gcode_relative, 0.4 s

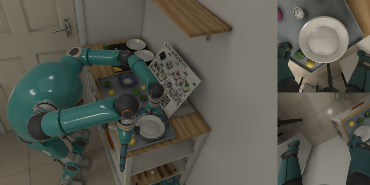R 469 -407 312, 0 0 -100, 0 100 0, 126, tips 0 -75 146, 12 74 147, -12 74 147. L 571 -77 80, 0 0 -100, 95 -31 0, 126, tips 0 94 133, 12 -93 134, -12 -92 134. Base. Camera 513 -860 1039, -2 72 -69, 99 10 7

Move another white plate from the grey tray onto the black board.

T2 G91 G1 X-0.1 Y0.9 Z-33.0 A-0.4 B-0.2 C-0.5 S126.1
